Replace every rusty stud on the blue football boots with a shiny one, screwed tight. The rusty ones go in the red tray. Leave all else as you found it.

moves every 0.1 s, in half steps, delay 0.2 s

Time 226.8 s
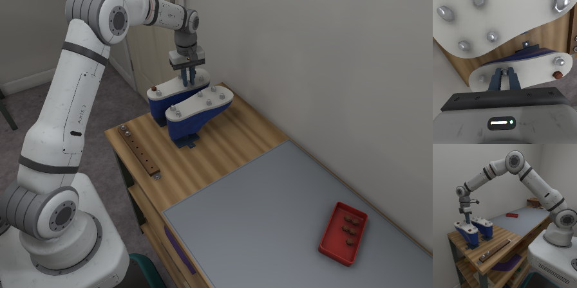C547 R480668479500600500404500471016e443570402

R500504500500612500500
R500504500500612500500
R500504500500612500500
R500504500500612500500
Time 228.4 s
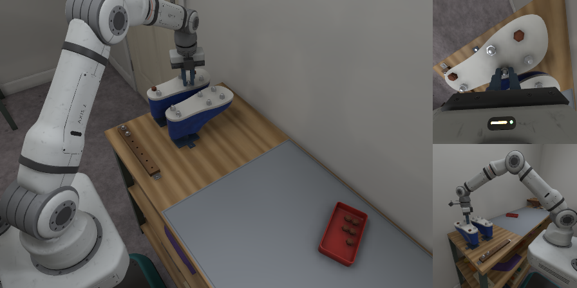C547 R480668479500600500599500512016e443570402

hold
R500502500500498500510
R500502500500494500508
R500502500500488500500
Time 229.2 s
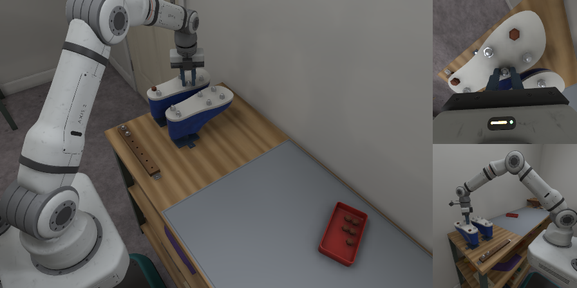C547 R480669479500600500599500514024e443570402

R500500500500402500500
R500500500500396500500
R500498500500396500500
R500498498500396500500
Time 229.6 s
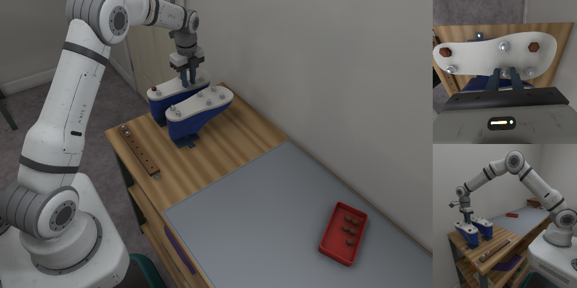C547 R480669479500600500571500570024e443571402

R500498498500394500500
R500498500500394500500
R498500500500394500500
R498500500500396500500
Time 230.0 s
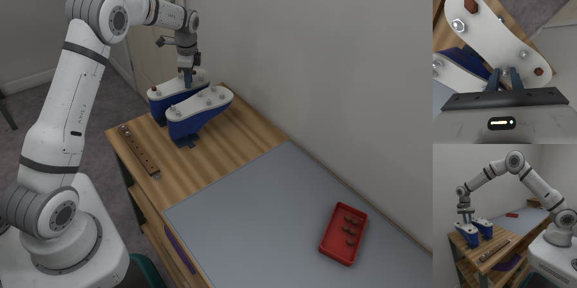C547 R480668479500600500500500600024e443570402

R500500500500396500500
R500500500498394500500
R500500500498394500500
R500498500500396500500
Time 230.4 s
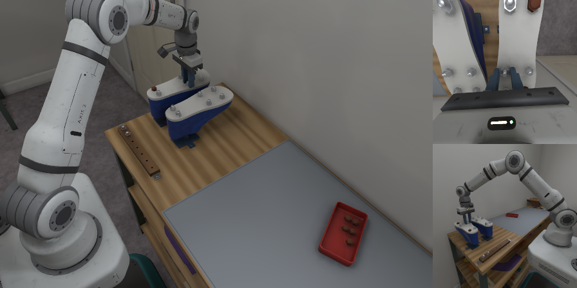C547 R480668479500600500430500571024e443570402

R500498500500396500500
R500500500500394500500
R500500500500394500500
R500500498500396500500
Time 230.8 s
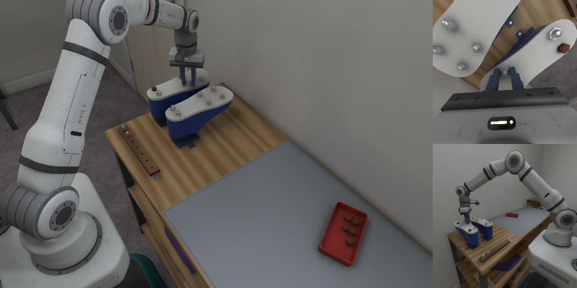C547 R480668479500600500400500500024e443570402

R500498498500398500500
R500500500500410500500
R500500500500426500476
R500500500500454500500
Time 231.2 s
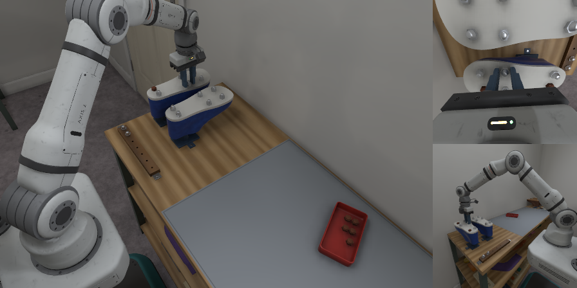C547 R480668479500600500428500431024e443570402

R498500500500480500500
R500500500500504500500
R500500500500526500500
R500500500500562500500
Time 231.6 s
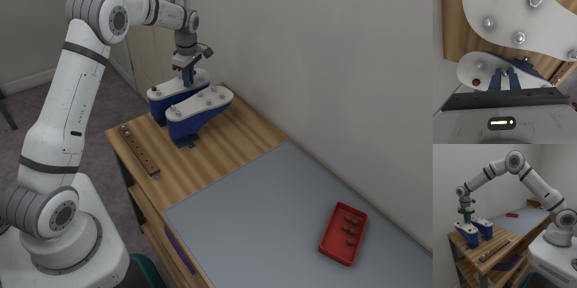C547 R480668479500600500451500413016e443570402

R500500500500592500500
R500500500500606500500
R500500500500610500500
R500500502500610500500
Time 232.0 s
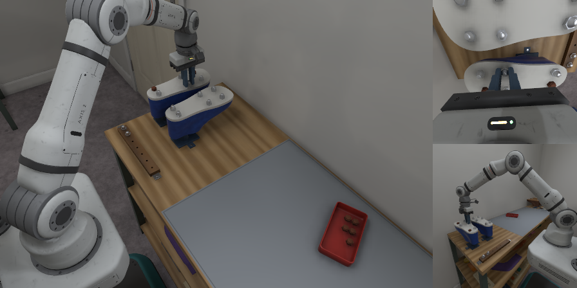C547 R480668479500600500414500449016e443570402

R500500502500608498500
R500500502500608498500
R500500500500610500500
R500500500500610500500
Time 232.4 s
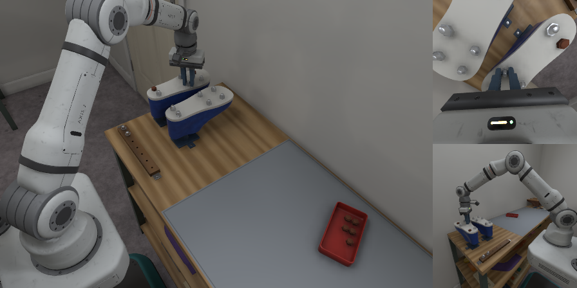C547 R480668479500600500404500528016e443570402

R500500500500608500500
R502500500500608500500
R502500500500610498500
R502500500500610498500
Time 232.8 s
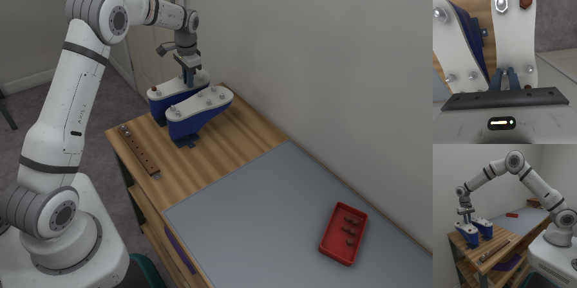C547 R480668479500600500455500589016e443570402

R502500500500610500500
R502500500500610498500
R502500500500608498500
R502500500500608500500
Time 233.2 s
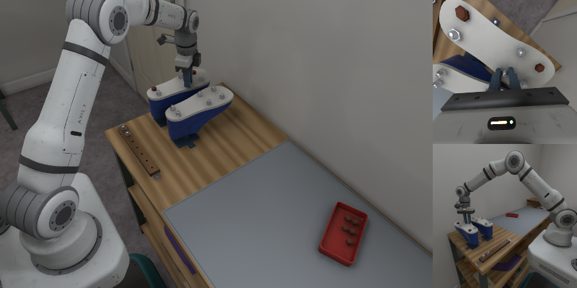C547 R480668479499600500535500594016e443571402

R500500498500610500500
R500500498500610498500
R500500498500602498500
R500500498500564500500
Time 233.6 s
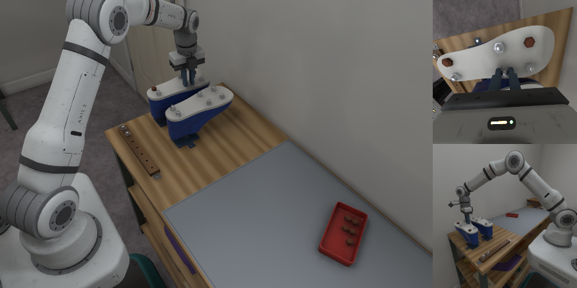C547 R480668479500600500592500539016e443571402

hold
hold
hold
R500500498500498500510
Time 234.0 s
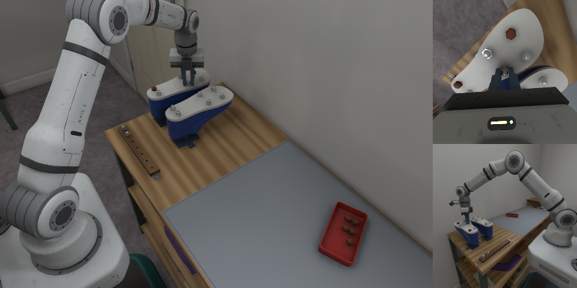C547 R480668479500600500600500502016e443570402

R500500498500494500508
R500500498500488500500
R500500500500480500500
R500498500500460500500
R498498500500438500500
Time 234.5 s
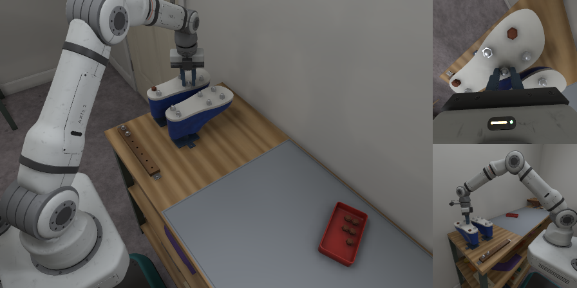C547 R480669479500600500600500506023e443570402

R498500500500416500500
R500500500500398500500
R500500500500390500500
R500500500500388500500
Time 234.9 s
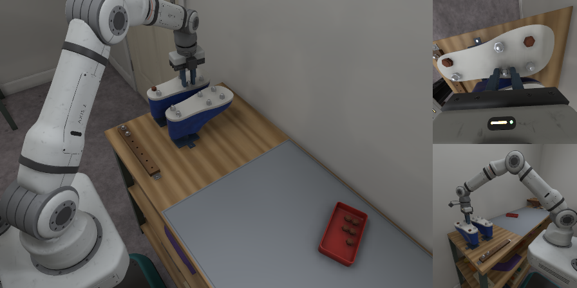C547 R480669479500600500583500556024e443570402

R500500500500388500500
R500500500500390500500
R500498500500390500500
R500498500500388500500
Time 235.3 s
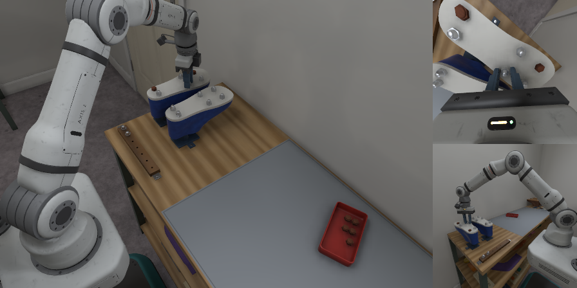C547 R480669479500600500514500599024e443570402

R500500500500388500500
R500500500500390500500
R500500500500390500500
R500500500498392500500
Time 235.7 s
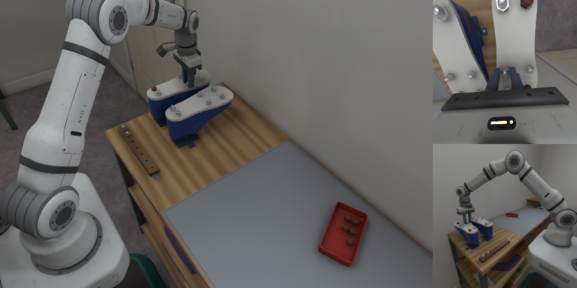C547 R480668479500600500436500577024e443570402

R500500500498406500500
R498500500500424500476
R498498498500454500500
R500498498500482500500
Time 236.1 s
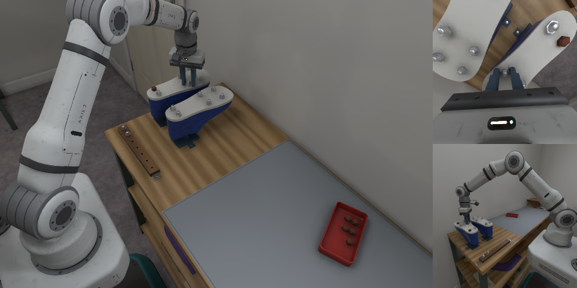C547 R480669479500600500401500514024e443571402

R500500500500504500500
R500500502500526500500
R500500502500560500500
R500500500502592500500
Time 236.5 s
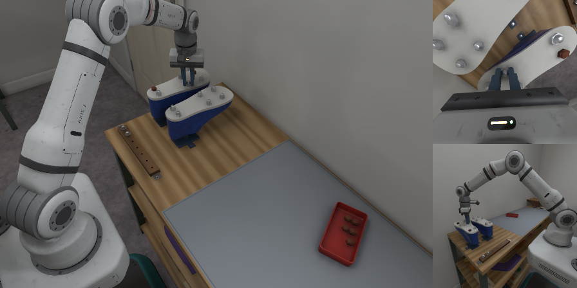C547 R480668479500600500400500502016e443570402

R500500500502606500500
R500500500500608500500
R500500500500608500500
R502500500500608500500
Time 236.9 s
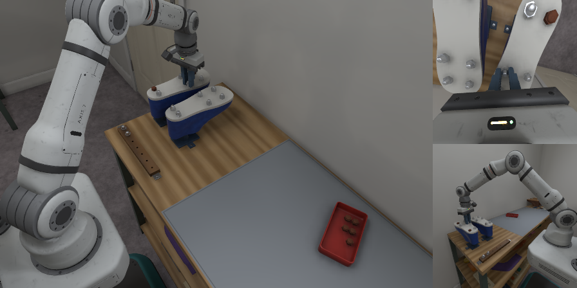C547 R480668479500600500424500566016e443570402

R502500500500608500500
R502500500500608498500
R502500500500608498500
R502500500500608500500
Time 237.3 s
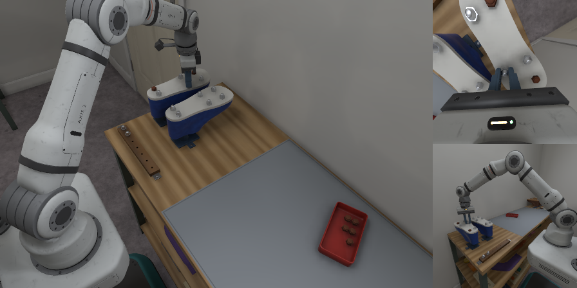C547 R480668479500600500485500599016e443570402

R502500500500608500500
R500500500500608498500
R500500500500608498500
R500500498500604500500
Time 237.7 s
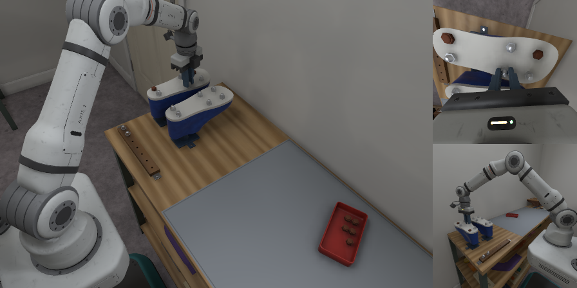C547 R480668479500600500561500579016e443571402

R500500498500586500500
R500500498500564500500
R500500500500538500500
R500500500500516500500
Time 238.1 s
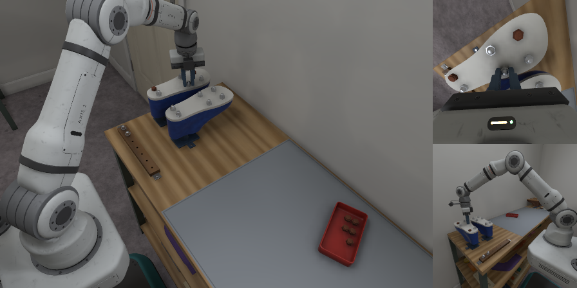C547 R480669479500600500598500519016e443570402

hold
hold
R500500500500502500510
R500500500500502500508
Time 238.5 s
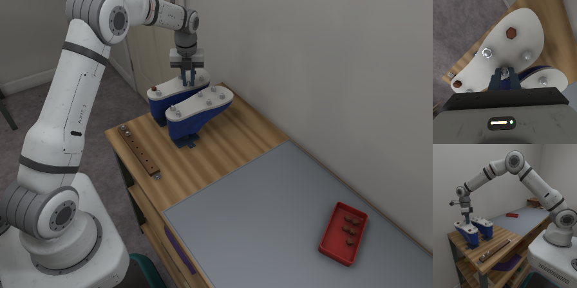C547 R480669479500600500600500502017e443570402

hold
hold
R500488502
R500468502500498500500
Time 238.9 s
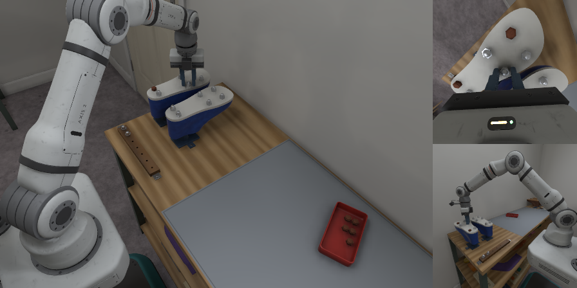C547 R480669479500600500600500502025e443570402

R502460513500496498500
R506468530500494500500
R511486551500494500500
R515496568500494500500
